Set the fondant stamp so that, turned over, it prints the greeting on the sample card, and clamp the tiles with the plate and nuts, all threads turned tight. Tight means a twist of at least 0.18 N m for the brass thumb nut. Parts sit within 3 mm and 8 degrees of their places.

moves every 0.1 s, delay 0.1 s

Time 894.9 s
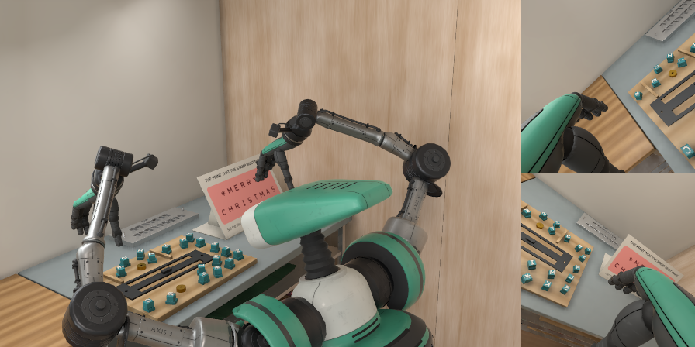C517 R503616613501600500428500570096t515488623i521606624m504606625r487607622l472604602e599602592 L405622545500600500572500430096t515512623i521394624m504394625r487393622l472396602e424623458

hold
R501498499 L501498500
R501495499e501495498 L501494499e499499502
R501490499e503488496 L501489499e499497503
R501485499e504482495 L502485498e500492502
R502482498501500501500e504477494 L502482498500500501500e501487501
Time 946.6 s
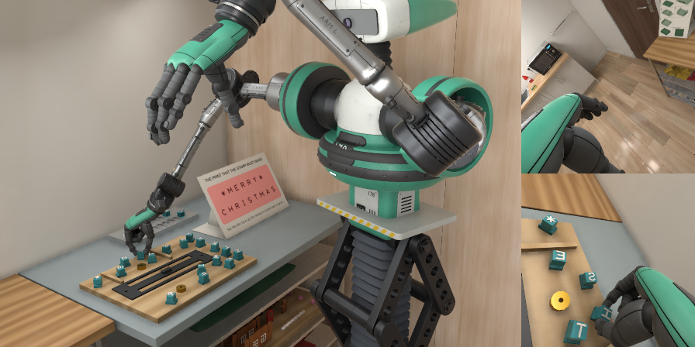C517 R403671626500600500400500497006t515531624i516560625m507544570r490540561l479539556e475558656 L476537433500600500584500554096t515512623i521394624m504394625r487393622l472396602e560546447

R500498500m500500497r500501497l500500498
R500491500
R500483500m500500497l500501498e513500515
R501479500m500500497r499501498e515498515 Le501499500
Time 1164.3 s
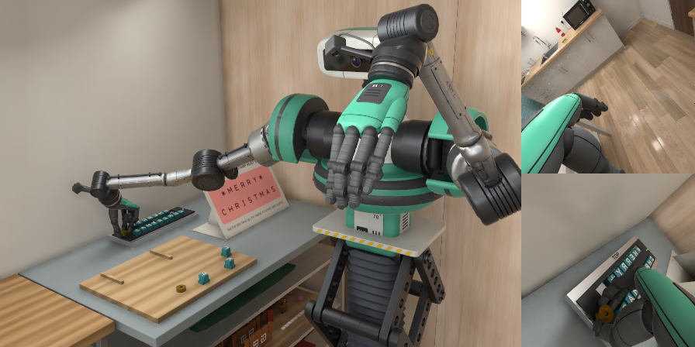C517 R381671667500600501535499594021t517527624i524561625m507564625r491540559l479539554e456613633 L528557429499600500560501580096t515512623i521394624m504394625r487393622l472396602e591575468

hold
Rt500499500i500504500
Rt500501500
hold
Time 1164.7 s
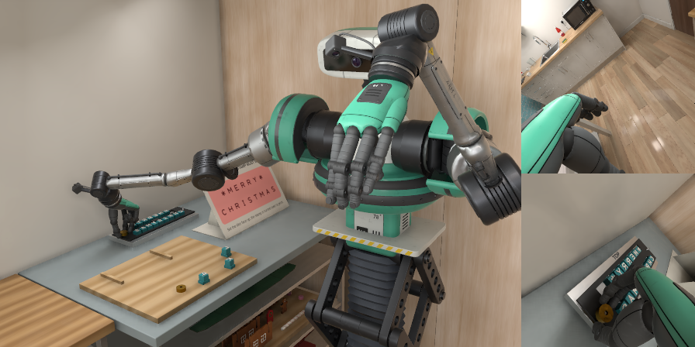C517 R381671666500600500535500594027t517524623i524565624m507568625r491540559l479539554e456613633 L528557429499600500560501580096t515512623i521394624m504394625r487393622l472396602e591575468

hold
hold
Ri500500501
R500501501
hold
hold
Ri500501500
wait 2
R500501499499485500500
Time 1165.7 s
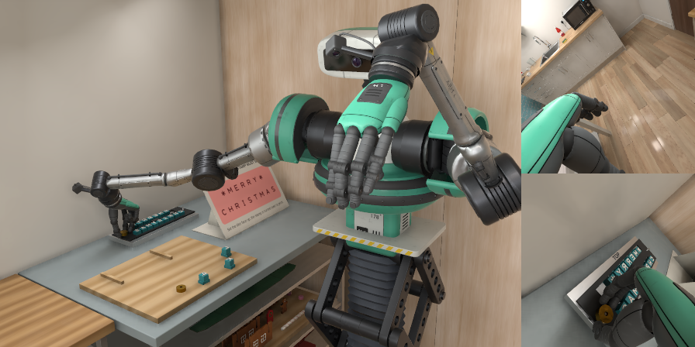C517 R381671667500600500535500594026t517525623i524564625m507568625r491540559l479539554e456613633 L528557429499600500560501580096t515512623i521394624m504394625r487393622l472396602e591575468

R499501499499470500500
R501500501500460500500
R500500501499456500500
R500500501499453500500
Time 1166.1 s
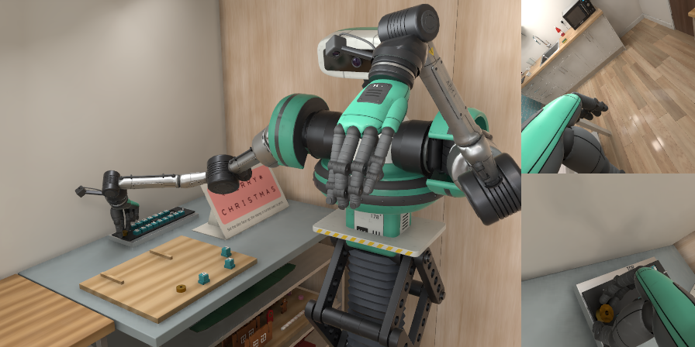C517 R380671666500600500495500600026t517525623i524565625m507568625r491540559l479539554e466619642 L528557429499600500560500580096t515512623i521394624m504394625r487393622l472396602e591575468

R500500500499451501500i500502500r500500502l501500501
R500500499500451501500
R500500499500451501500i500502500r500500501
R500500500499451501500t499500500l500500501
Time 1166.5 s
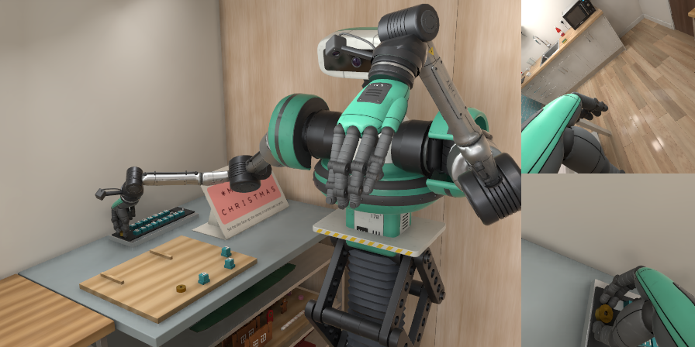C517 R380671666501600500434500575027t517525623i524567625m507568625r491540560l479539554e481623654 L528557429499600500560500580096t515512623i521394624m504394625r487393622l472396602e591575468

R500500500499451501500t499500501i500501501r500500501l500500501
R500500500499451501500t498502501i500498501m500496501r499500506l500500505
R500500500499451501500t498503501i500497501
R500500500499460501500t499504500i500495500m500495500
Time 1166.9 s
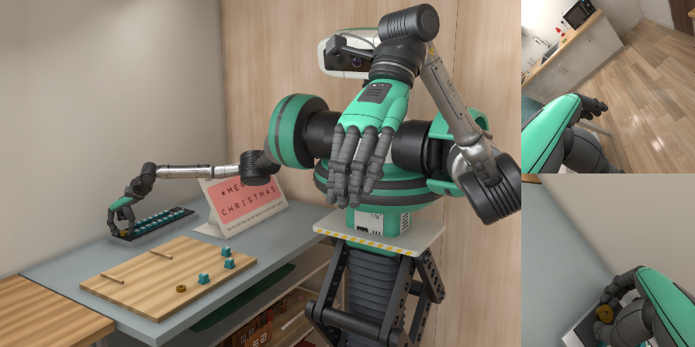C517 R380671666501600500401500517025t516526624i523566626m507566625r490540564l479539558e489621661 L528557429499600500560501580096t515512623i521394624m504394625r487393622l472396602e591575468

R500500500500478501500t499500500i500494500m500494500
Ri500494500
Rt500503499i500498499m500499499
Rt501511497i499497498m499497498r500500498l500500499
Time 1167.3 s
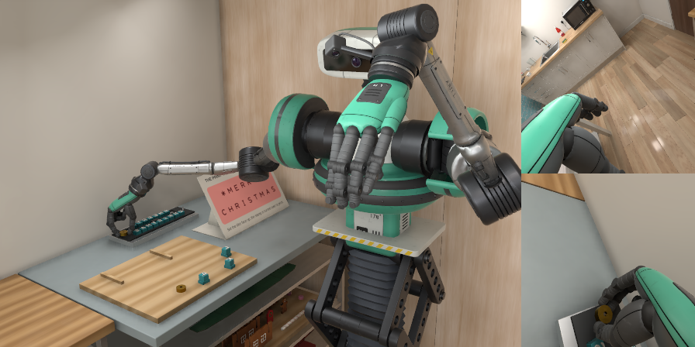C517 R380671665500600501401500489021t515526625i524561626m507561626r490540566l479539560e488618663 L528557429500600500560501580096t515512623i521394624m504394625r487393622l472396602e591575468

R501501500499501500500t501517495i499494497m499495497r500500497l500500497
R500501500499510500500t502519495i499491497m499492497l501500497
R500501500500527499500t502517496r500500497l501501497
R499501500500541499500r500500497l501501497
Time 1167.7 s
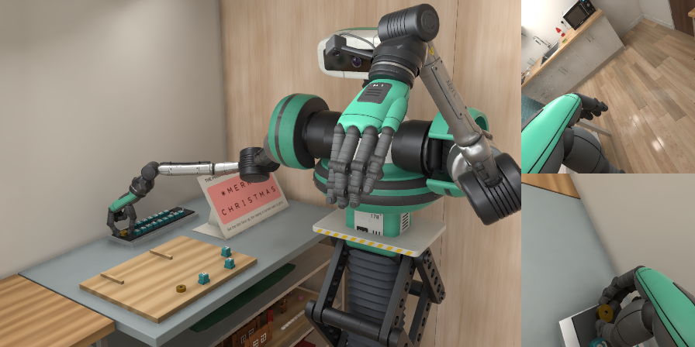C517 R381671666500600499400500498017t514529624i524562625m506561625r490540563l479539557e488618662 L528557429499600500560501580096t515512623i521394624m504394625r487393622l472396602e591575468

R499501500501548500500r500500497
R499501501501549500500t503516495r500500497l500500498
R499502501501549500500
R499502501500549499500r500501497l500500498e473502479
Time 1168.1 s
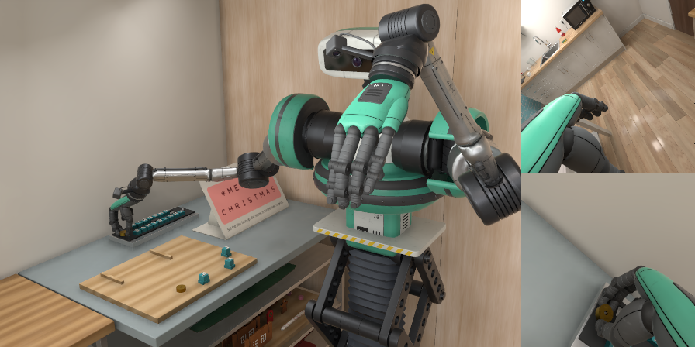C517 R381671666500600499419500558017t514529624i525561625m505561625r490540560l479540554e487622659 L528557429499600500560501580096t515512623i521394624m504394625r487393622l472396602e591575468

R500501501501550499500
R500502501501550499500
R500502501501549499500r500501499l500501499
R500502501500547499500
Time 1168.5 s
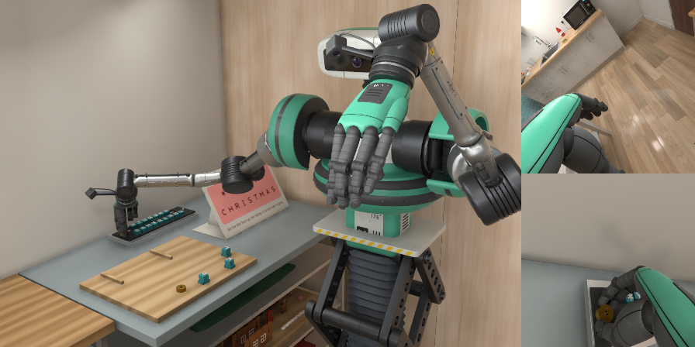C517 R380671666499600500474500596017t514529624i524561625m505561625r490541557l479540552e475622650 L528557429499600500560501580096t515512623i521394624m504394625r487393622l472396602e591575468

R501502500500544499500
R501501500500539499500t503514496i498494498m500494497r500501499l500501499e461473465
R501501500500525499500t501505499i499498499m500498499l500501500
R501501501500509499500t500499500i500501500m500499500r500499500l500499500
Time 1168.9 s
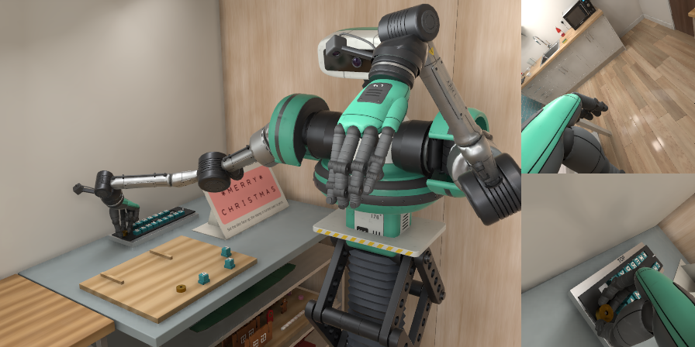C517 R380671666499600500530500595017t514529624i524561625m505562625r490542556l478541551e460615637 L528557429499600500560501580096t515512623i521394624m504394625r487393622l472396602e591575468

R501501500500488499500t500499500m500501500r500499501l500499501
R500501500499471500500t500498500i500502500m500502500
R500501501499460500500t500498500i500502500m500503500e537523537
R500500501499454500500t500496500i500504500m500504500
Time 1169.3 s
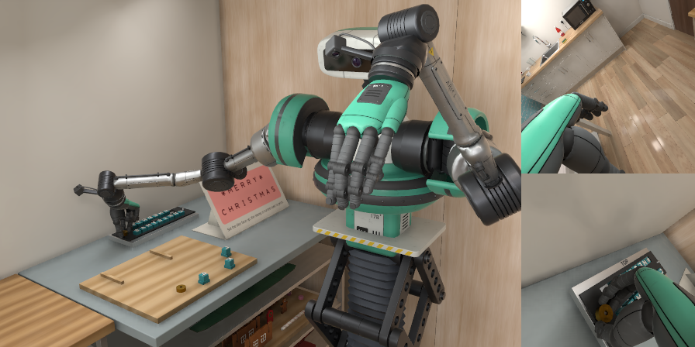C517 R381671666500600500510500600021t514527624i524563625m505563625r490541557l478541552e462616640 L528557429499600500560500580096t515512623i521394624m504394625r487393622l472396602e591575468

R500500500500451500500i500504500m500504500
R499500500500450500500t500498500i501504500m500504500
R500500500499451500500t501500500i501503500m500502500
R500500500499451500500t500501500i500501500m500499500e531498525
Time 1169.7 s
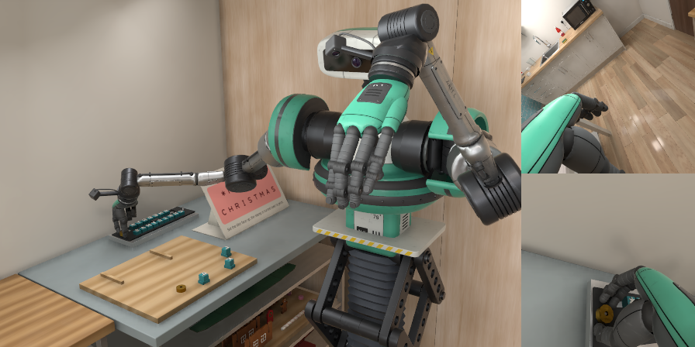C517 R380671666501600500446500584029t515524624i525567625m505568625r490541557l478541552e478622653 L528557429499600500560500580096t515512623i521394624m504394625r487393622l472396602e591575468

R501500500499451501500i500499500m500499500
R500500500499450501500m500499500
R500500500499450501500t500505500i499497501m501496500r500499509l501498508
R500500500500451501500
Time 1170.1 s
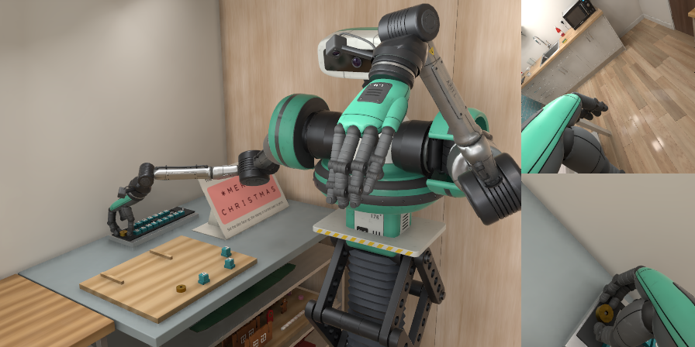C517 R380671666501600500405501532027t515525624i525567625m505567625r490541558l478540552e488620661 L528557429499600500560501580096t515512623i521394624m504394625r487393622l472396602e591575468

R500500500500461502500i499496500m501496500
R500500500499479502500t500499500i500495500m500501500
Ri500495500
R500500501500500500500i500495500
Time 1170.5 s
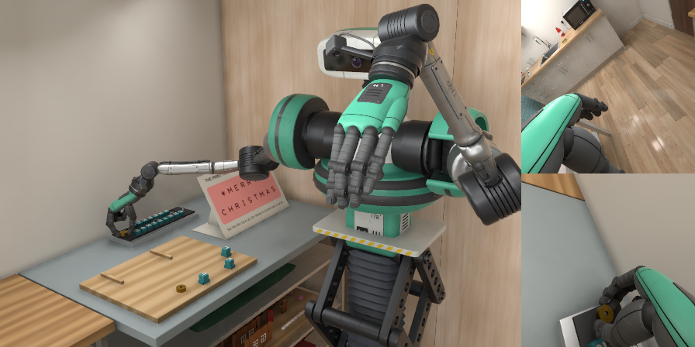C517 R381671665500600500401500489020t516528624i524562625m506564625r490540566l479539560e488617663 L528557429499600500560501580096t515512623i521394624m504394625r487393622l472396602e591575468

Ri500498500
Rt499507499i499497499m500497500r500500499l500501499
R500500500500511500500t500512497i499494497m500495498r500500497l501500497
R500501501500528500500t500510498i499495498m500496499l501500497
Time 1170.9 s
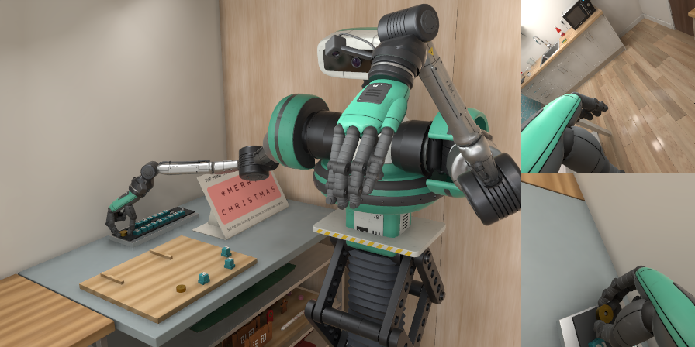C517 R381671665500600500400500491019t516528624i524561626m506564625r490540566l479539559e488617663 L528557429499600500560501580096t515512623i521394624m504394625r487393622l472396602e591575468

R500501501500542500500t501510497i499494498m500496498r500500497l501500497
R500501501500548500500t502511497r500500497l501500497
R499501501500549500500t502512497i498493498m500494498r500500497e486507487
R499501502501549499500t502513496i498492497r500500497l500500498
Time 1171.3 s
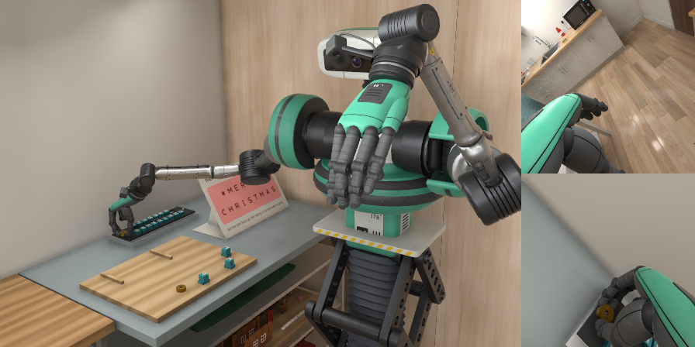C517 R381671665500600499411500546017t515530624i524560625m506564625r491540561l480539555e489620661 L528557429499600500560501580096t515512623i521394624m504394625r487393622l472396602e591575468

R500501502501549499500t503514496m500493498r500500497l500500498
R501501502501550499500t503515496
R501501501500549499500r499501498l500501498
R501502501500549499500e461489468
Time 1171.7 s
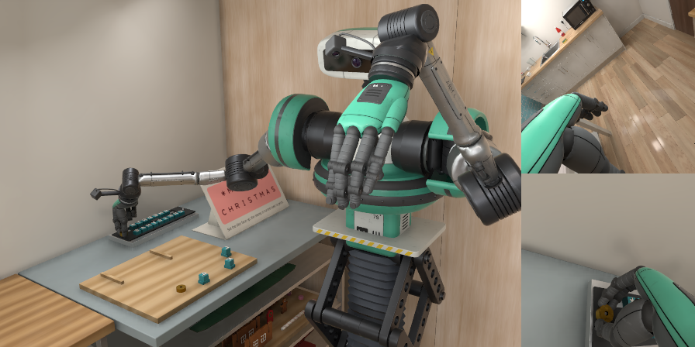C517 R380671666500600500460500591017t516530624i524560625m507563625r491540558l479539553e478622654 L528557429499600500560501580096t515512623i521394624m504394625r487393622l472396602e591575468

R501501501500546499500
R502501500500542499500m499494497r500501499l500501499
R501501500500537499500t501512497i499494499m499495498e465476465
R502501500500525499500t500505499i499498500m500498500
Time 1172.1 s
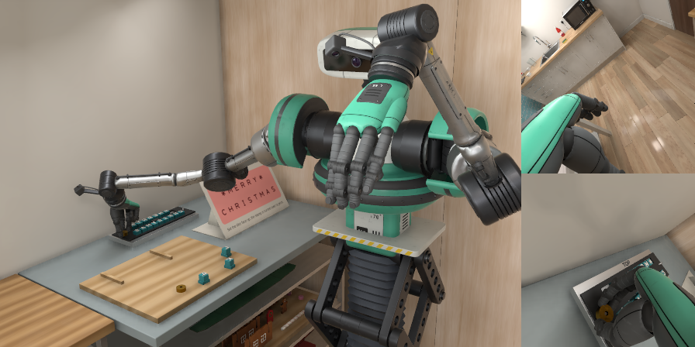C517 R380671666500600500520500598016t516530624i524560625m506563624r490541557l479541551e463617641 L528557429500600500560501580096t515512623i521394624m504394625r487393622l472396602e591575468

Rt500499500i500501500m501500500r500499501l500499501
R502501500t500499500m501501500
Rt500499500i500502500m500502500
Rt500498500i500503500m500503500 L501499501
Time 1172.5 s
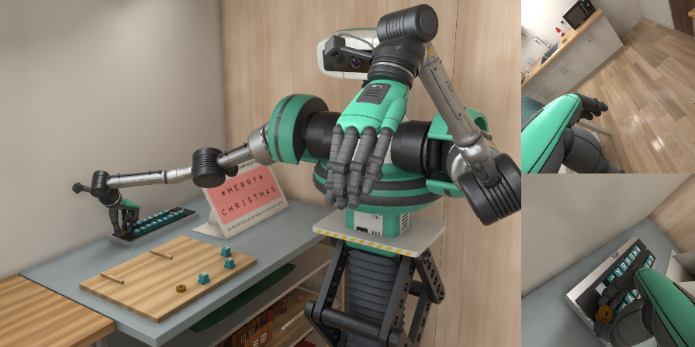C517 R381671667500600500536500593020t516527624i524561625m507564625r490540558l478540552e456611635 L528557429500600500560500580096t515512623i521394624m504394625r487393622l472396602e591575468

Rt500497500i500504500m500504500
Rt499497499i500505500
Rt500499499
Ri500504500
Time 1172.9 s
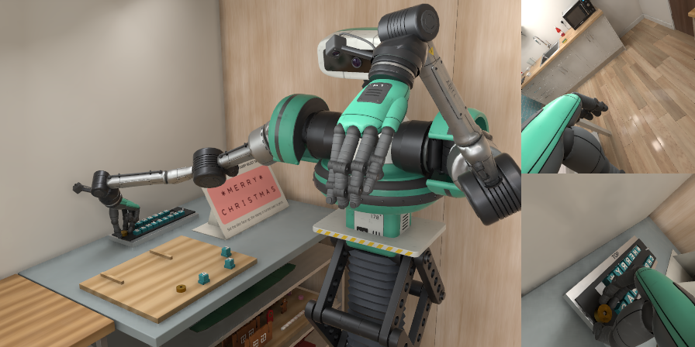C517 R381671666500600500535500594027t516524624i524564624m507567625r490540558l478540552e457612635 L528557429499600500560501580096t515512623i521394624m504394625r487393622l472396602e591575468

Rt500501500
hold
Rm500501500
Ri500501501
hold
Ri500500501
R499501500500493500500
R498501500500479500500e520518518
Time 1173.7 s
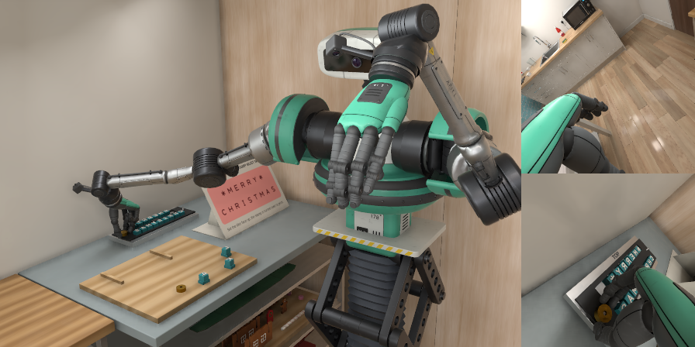C517 R381671666500600500535500594027t516525624i524566625m507568625r490540558l478540552e457612635 L528557429499600500560501580096t515512623i521394624m504394625r487393622l472396602e591575468

R498501500499467500500i501500500
R500501501499459500500e538525532
R500501501500454501500i501499500
R500501501500452501500
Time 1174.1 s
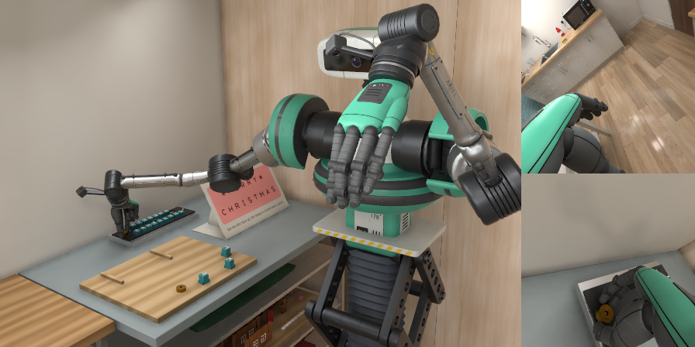C517 R380671666501600500489500599027t516525624i525566625m507568625r490540558l478540552e467619644 L528557429499600500560501580096t515512623i521394624m504394625r487393622l472396602e591575468

R499500500499451501500
R500500500499451500500
R500500500499450500500i500501500
R500500499499450501500e524494521
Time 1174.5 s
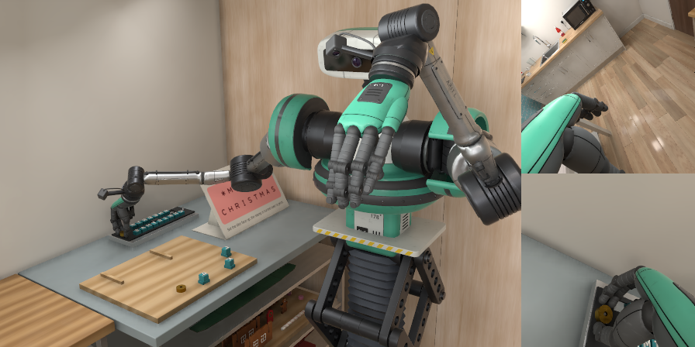C517 R380671666501600500430501571027t516525624i525565625m507568625r490540558l478540552e482623655 L528557429499600500560500580096t515512623i521394624m504394625r487393622l472396602e591575468

R500500499499451501500t499500501i499500501m499500501r500500506l501499505
R500500500499451501500t499504501i499497501m499496501r500500508l501499507
R500500500499452501500i499496500
R500500500499466502500t500506500i500494500m500495500
